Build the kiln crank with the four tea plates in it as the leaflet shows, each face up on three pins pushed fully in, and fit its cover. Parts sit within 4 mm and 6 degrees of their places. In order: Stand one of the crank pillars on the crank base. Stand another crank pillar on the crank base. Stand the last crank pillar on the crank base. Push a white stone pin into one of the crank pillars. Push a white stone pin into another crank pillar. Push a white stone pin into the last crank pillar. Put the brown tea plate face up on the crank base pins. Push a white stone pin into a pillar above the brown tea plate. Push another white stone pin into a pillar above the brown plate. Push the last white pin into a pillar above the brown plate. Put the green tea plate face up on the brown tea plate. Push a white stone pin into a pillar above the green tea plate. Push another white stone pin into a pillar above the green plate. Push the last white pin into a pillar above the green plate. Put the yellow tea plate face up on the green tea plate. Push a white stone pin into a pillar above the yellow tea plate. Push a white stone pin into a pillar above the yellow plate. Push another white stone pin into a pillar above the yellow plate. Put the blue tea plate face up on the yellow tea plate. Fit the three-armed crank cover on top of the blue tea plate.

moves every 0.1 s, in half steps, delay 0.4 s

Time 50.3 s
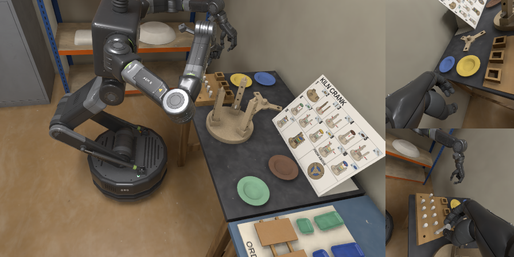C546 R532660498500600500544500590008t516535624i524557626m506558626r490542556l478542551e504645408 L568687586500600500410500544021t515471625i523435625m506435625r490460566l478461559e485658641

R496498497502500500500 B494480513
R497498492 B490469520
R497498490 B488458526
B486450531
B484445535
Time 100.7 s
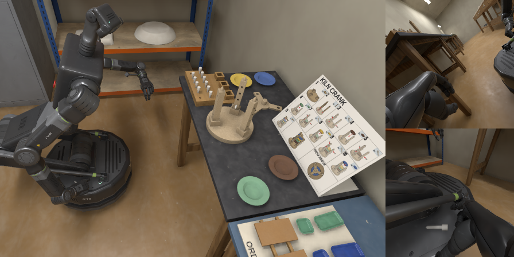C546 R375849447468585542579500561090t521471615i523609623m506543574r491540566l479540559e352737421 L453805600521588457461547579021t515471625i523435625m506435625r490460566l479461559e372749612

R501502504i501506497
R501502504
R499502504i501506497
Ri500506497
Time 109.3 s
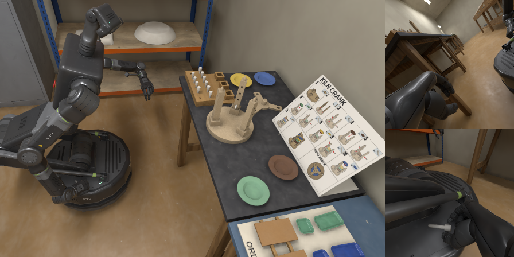C546 R374852450468585542580500560012t515528625i515566626m506543575r490540566l478539560e353740424 L453805600521588457461547579021t515471625i523435625m506435625r490460566l479461559e372749612

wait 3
Rt500504501i500493500
Rt501504501i501493500
Rt501505500i501493499
R500500502t500507499i501493499
Rt500505500i500497500
Rt500507498i501495498m500500499r500500499l501500499
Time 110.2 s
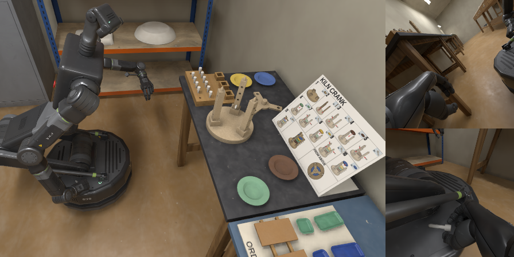C546 R374852450468585542580500560011t514528624i515564626m506543575r490540566l478539560e353740424 L453805600521588457461547579021t515471625i523435625m506435625r490460566l479461559e372749613

Rt501511497i502490496m500500497r500500497l501500497
Rt501515495i502485494
Rt501510497i502490497m500500497r500500497l501500497
Rt500506498i501494498m500500497r500500497l501500498
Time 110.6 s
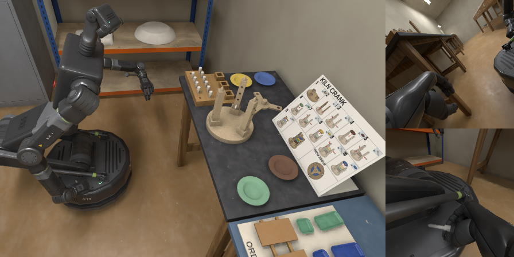C546 R374852450468585542580500560005t515531625i516558626m506543575r490540566l478539560e353740424 L453805600521588457461547579021t515471625i523435625m506435625r490460566l479461559e372749612

Rm500500497r500500497l500500498
Rm500500497r500500497l500500498
Rm500500497r500501498
hold
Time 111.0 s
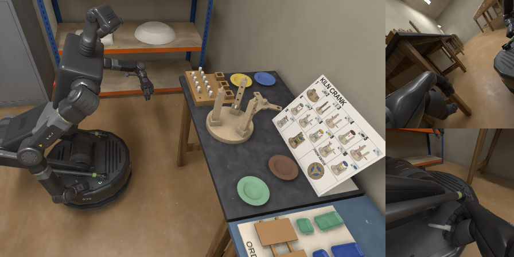C546 R374852450468585542580500560004t515532625i516558625m507544572r490540563l479539557e353740424 L453805600521588457461547579021t515471625i523435625m506435625r490460566l479461559e372749612

Rm500500497r500501499l500501499
hold
hold
R500496498t501507498r499501499l500501499
R500492498
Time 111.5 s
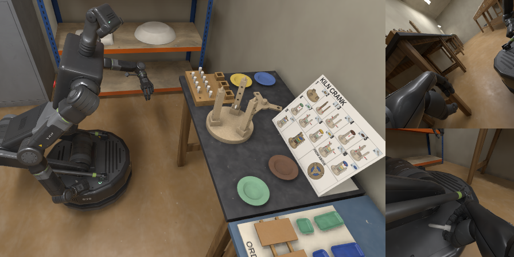C546 R374852450468585542580500560005t515531624i516558625m507544566r491541559l479540554e353740424 L453805600521588457461547579021t515471625i523435625m506435625r490460566l479461559e372749612

R500490498e495488489
R500486498e496486483
R501484496
R503484496
R501486496
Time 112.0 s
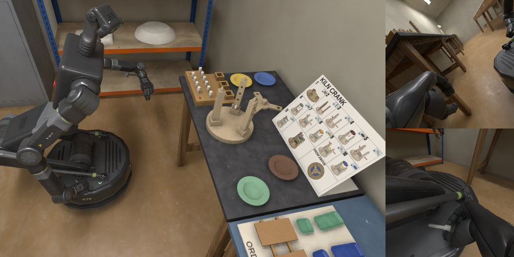C546 R374851450468585542580500560004t515531624i516558625m507544565r490542558l478541553e352739424 L453805600521588457461547579021t515471625i523435625m506435625r490460566l479461559e372749612

R501490496
R500494498
hold
hold
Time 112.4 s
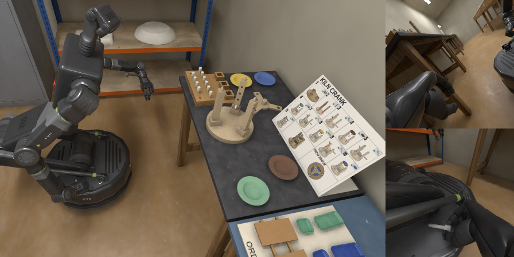C546 R374848449468585542580500560004t515531624i516558625m507544565r490542558l478541553e351736421 L453805600521588457461547579021t515471625i523435625m506435625r490460566l479461559e372749612

hold
R503496494t501508498i501493498m500501500 L508492497
R506494489r500501499 L519482495501502504500
R509488479m500501499 L538466489503504507500
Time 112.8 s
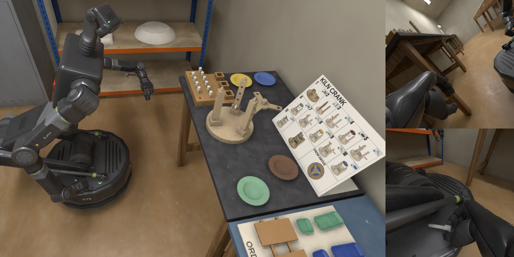C546 R374847449468585542580500560004t515531624i516558625m507544565r490542558l478541553e351735420 L453805600521588457461547579021t515471625i523435625m506435625r490460566l479461559e372749612

R512482471l500500499 L553452485505504509500
R515476464 L563442483506504513500
R520474460 L568434479508504513500
R531474466502500500500 L564430479510502514500
R546476478504498499500 L559428480512500514500
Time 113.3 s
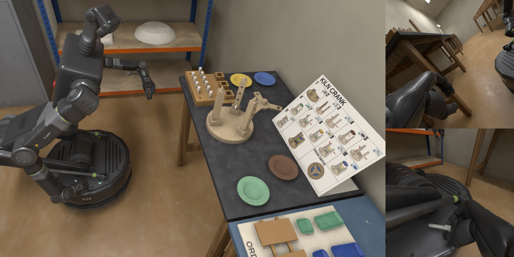C546 R375845446468585542580500560005t515532624i516558625m507545565r490542557l478541552e351734419 L457801599518589458461546580021t515471625i523435625m506435625r490460566l479461559e375748614

R571480496507496495500 L555428482512496512500
R597484514509494491500e536520473 L549430483512494512500
R615484529514494490500e548530473 L543430484514492512500
R628482537516492490500 L538428485515490510500
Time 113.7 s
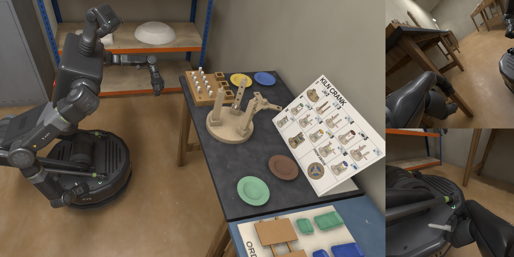C546 R380840439468585542580500560005t515532624i516558625m507545564r490543557l478541552e351731414 L471788595508593463460537584021t515471625i523435625m506435625r490460566l479461559e386745618

R631474543514492490500 L536428487515488508500
R629466543514490490500 L532432488515486508500
R625458542514490490500 L526432490513484508500
R625450542512490490500e574528480 L521432491513482506500
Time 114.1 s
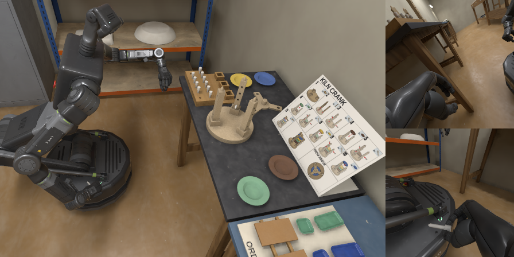C546 R400836441471583547577491563005t515532624i516558625m507545564r490543557l478541552e359735408 L481773591500596474453523585021t515471625i523435625m506435625r490460566l479461559e397741622

R619442543509488491500 L519434493514480504500
R617434543509488491500 L515434492512478504500
R613424542507488491500i501492497r500500499 L513436494512478502500
R607418542505486491500 L511436495510476499500
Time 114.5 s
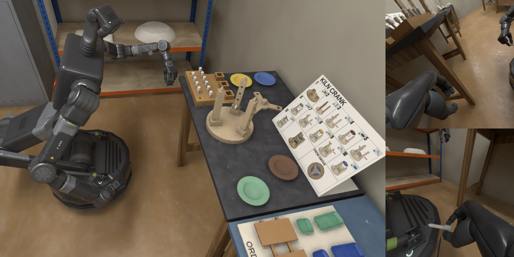C546 R429829450473580553571479567005t515532624i516558625m507545564r490543557l478541552e373743404 L488758589495599484443510582021t515471625i523435625m506435625r490460566l479461559e406735624

R600410538503486492500 L507438495508474499500
R596400536503486492500 L505440497508474499500
R588394535501486492500 L502442498507472497500
R582388532497488493500 L502444500505472495500
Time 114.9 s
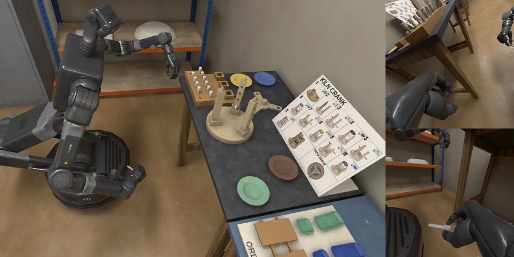C546 R455815460473578556563470572005t515532624i516558625m507545564r490543557l478541552e390748400 L492744588494600493431501572021t515471625i523435625m506435625r490460566l479461559e413729626

R571382528493488493500 L500450500503474494500
R563374523491490493500 L498458500503478496500
R554368518489492494500 L498468500502484498500
R545362512485496494500 L498480500500490498500
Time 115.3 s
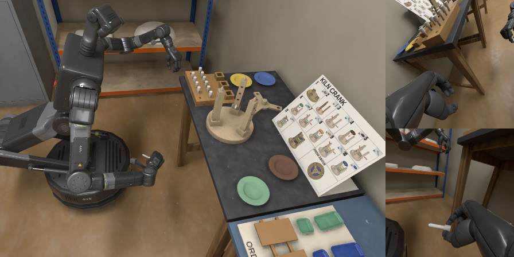C546 R476794468471579554552466578005t515532624i516558625m507545564r490542556l478541552e409749397 L494731587496600498417498556021t515471625i523435625m506435625r490460566l479461559e417724627

R534362505483500493500
R522362499480504495500
R509366491480512495500
R500372484480518495500
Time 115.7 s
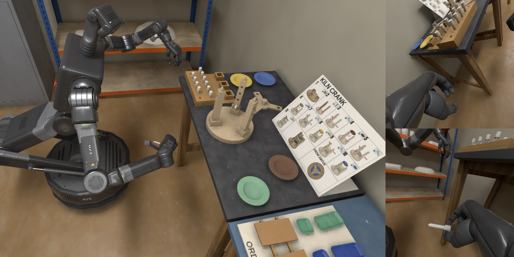C546 R490768473471584545544470584005t515532624i516558625m507545564r490542556l478541552e428742394 L494722588499600500409499542021t515471625i523435625m506435625r490460566l479461559e419721628

R491378477480522495500t500509498
R482386471482528495500t501511497i502490497m500500499 L498496500
R475396466488534496500t501513496i502488496
R469406463493536495500t501514496i502487495r500501499
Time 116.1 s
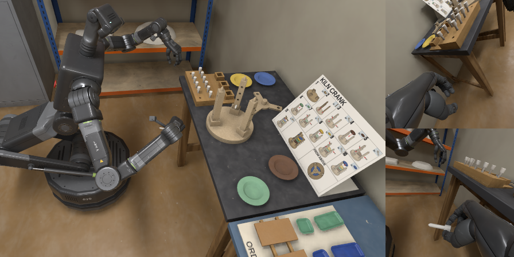C546 R496739472476591533546481587005t515532624i516558625m507545564r490542556l478541551e443729390 L494722588500600500408500540021t515471625i523435625m506435625r490460566l479461559e419721628

R466420467495536495500t501515495i502485494l500501499
R470436471498532498500t502517495i503483494
R477458478500524500500i503484494
R486476488500514500500
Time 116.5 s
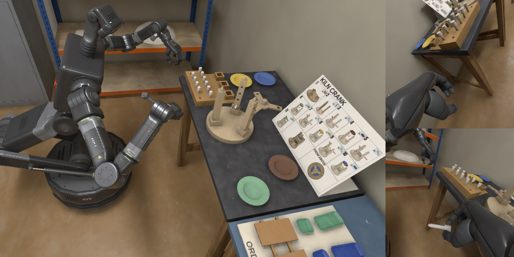C546 R493714466485596525563490577005t515532624i516557625m507545563r490542556l478541551e446713383 L494721587500600500408500540021t515471625i523435625m506435625r490460566l479461559e419721628

R493488495500506500500t501515496i502486495
Rt501509497i501491497m500500499
Rt501507498i501493498
Rm499500500l501500501
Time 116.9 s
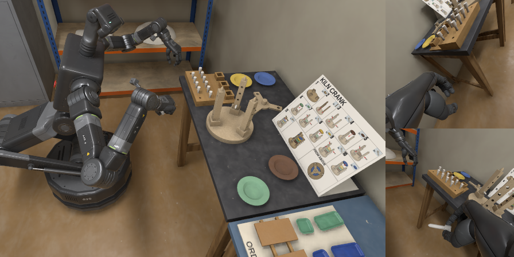C546 R488700459494597525579489560004t515532624i516557625m507545563r490543556l478542551e439701377 L494721587500600500408500540021t515471625i523435625m506435625r490460566l479461559e419721628

Rt501508498m500500501r500500501
hold
R496496499 L496498501
R496496497
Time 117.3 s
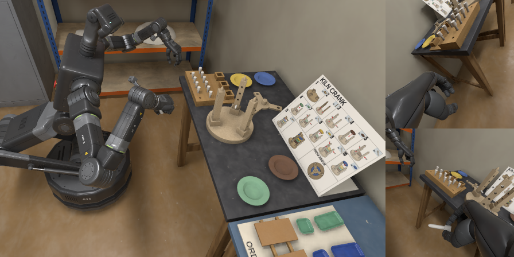C546 R487699459495597525581489558005t515532624i516557625m507545562r490543556l478542551e439700376 L494721587500600500408500540021t515471625i523435625m506435625r490460566l479461559e419721628

hold
hold
hold
R496494499e494490497 L498492500
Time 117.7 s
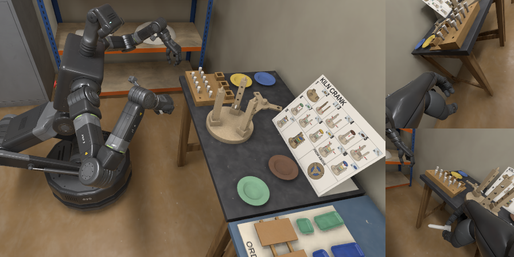C546 R487699459494597525581489558005t515532624i516557626m507545563r490543557l478542551e439700376 L494721588500600500408500540021t515471625i523435625m506435625r490460566l479461559e419721628

R494482499500500498500e489472494 L498480500e498480500
R494466499e485456494 L496464499502500498500e492462499
R494454499500500498500e484446496 L494454501e486450496
R496448499500500498500e490446501 L496448501500500498500e487444492
R496446499e499454506 L498446500e491444491
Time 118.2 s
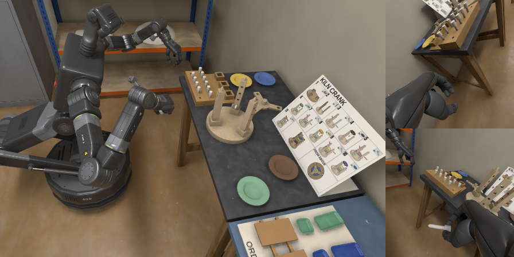C546 R487699458494597525581489558005t515532624i516557626m507545563r490543557l478542551e438700376 L494721588500600500408500540021t515471625i523435625m506435625r490460566l479461559e419720628

R500452500e499460506 L500452500e491448491
R500458502e497462506 L500458500e489450490
R498456502e497462506 L498458500e489450490
R498456500e497462506 L498456500e489450490
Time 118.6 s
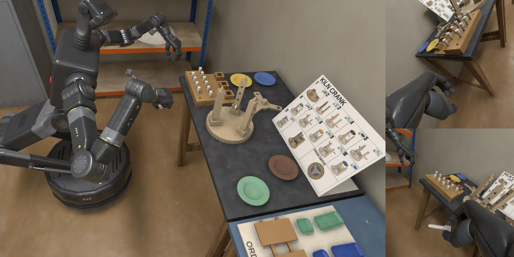C546 R486689458496597526581488558005t515532624i516557626m507545563r490543557l478542551e435688375 L493711588501600501408501540021t515471625i523435625m506435625r490460566l479461559e417710628

R498458500e495462505 L498458500e489452490
R500460500e495462505 L500460500e489452492
R500460502e495462505 L500462502e491454493
R500458502e497462506 L500460502e493456491
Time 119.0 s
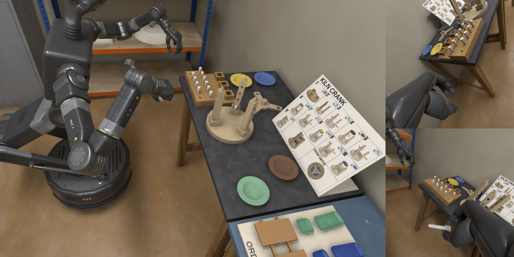C546 R486679458496597526581488558005t515532624i516557626m507545563r490543557l478542551e435679376 L493701587501600501409501540021t515471625i523435625m506435625r490460566l479461559e415698626

R498458500e497464506 L498460500e493456491
R498462500e495464505 L498462500e493456491
R500464500t502508498l500499500e495462505 L498464500500500500500e493456491
R500466502e495462505 L500468500e493458491
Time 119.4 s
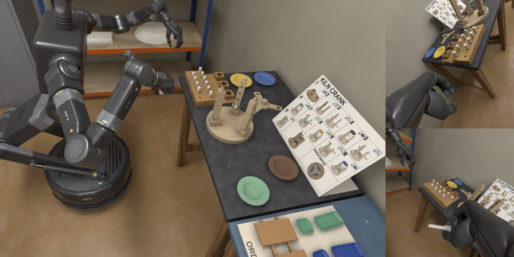C546 R486670458496597526581488558005t515532624i516557626m507545563r490543557l478542551e434671377 L494692587501600501409501540021t515471625i523435625m506435625r490460566l479461559e413687624

R500476502500500502500e492466503 L500478502500500502500e491464491
R500488500e494480501 Le495482493
R500496500
hold
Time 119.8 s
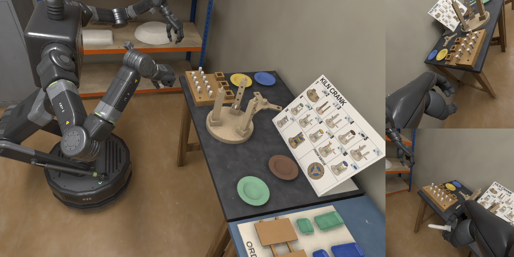C546 R486662458496597526581488558005t515532624i516557626m507545563r490543557l478542551e433663378 L494684587501600501409501540021t515471625i523435625m506435625r490460566l479461559e411678622

hold
hold
hold
L498496500 B501497501
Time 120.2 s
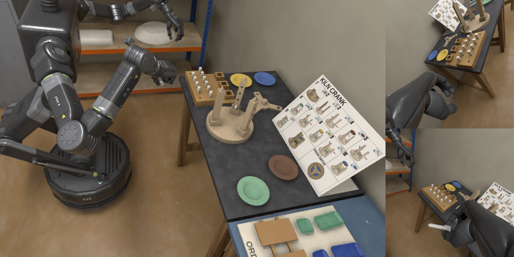C546 R487660458495597525581489558005t516532624i516557626m507545563r490543557l478541551e431658379 L494682588499600500409499540021t515471625i523435625m506435625r490460566l479461559e410673620

B505490504
B510480509
B515469513
B519460516
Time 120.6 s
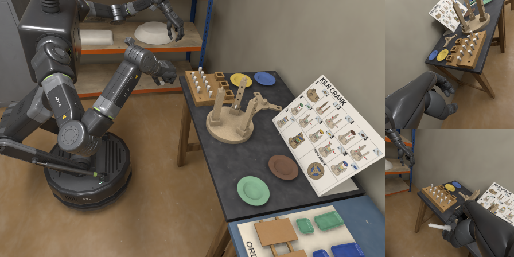C546 R487659458495597525581489558005t516532624i516557626m507545563r490543557l478541551e432658379 L494682588500600500409500540021t515471625i523435625m506435625r490460566l479461559e410673620

R503502492 B522453519
B525448522
B527445524
B529442524
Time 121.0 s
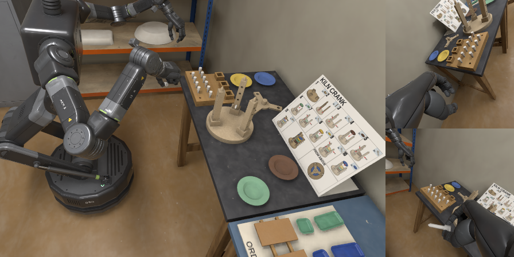C546 R493659455495597525579489560005t516532624i516557626m507545563r490543557l478541551e440658373 L497682584500600500408500538021t515471625i523435625m506435625r490460566l479461559e413673614

B529441525
B528443524
B526447522
B524451520
